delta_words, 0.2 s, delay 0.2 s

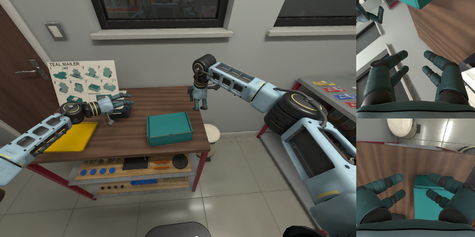R 92 422 498, -2 99 14, 17 14 -98, 40, tips 19 -28 112, 19 28 113, -19 28 112, -19 -28 112. L -242 394 495, 72 26 65, -54 80 28, 30, tips 19 24 131, 19 -23 131, -19 -23 131, -19 23 131. Base. Head -6 46. Camera 1293, 0 72 70, 100 0 0

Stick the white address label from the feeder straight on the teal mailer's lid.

R right 0 open 1t500500500i500500500m500500500r500499500 L left 49 down 19 near 5 tipnear 6 ccw 35 tipright 22 close 1t500500500i500500501m500500500r500500501 B500500500 E501500
